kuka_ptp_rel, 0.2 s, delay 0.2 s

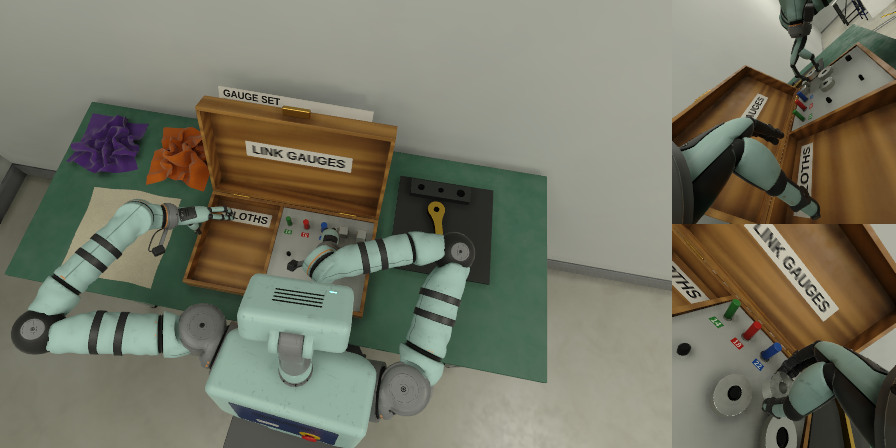R joints 112 37 -68 128 116 -129 155, 401 19 103, 0 -1 -100, 100 6 0, 32, tips 12 16 104, 17 60 105, 3 62 105. L joints 95 133 -83 130 164 -52 -44, 381 330 127, 15 -21 -97, -57 78 -26, 81, tips 13 10 103, 18 -89 104, 3 -90 105. Torso joints 148. Base. Camera 96 -82 1107, 35 9 -93, 25 -97 0

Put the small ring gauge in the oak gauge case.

R: PTP_REL {A1 1.80, A2 -7.73, A3 -0.66, A4 -6.69, A5 -0.23, A6 -0.71, A7 1.61}
R: GRIP(17.8)
L: PTP_REL {A1 -0.07, A2 -0.12, A3 -0.08, A4 0.01, A5 -0.13, A6 0.16, A7 -0.04}
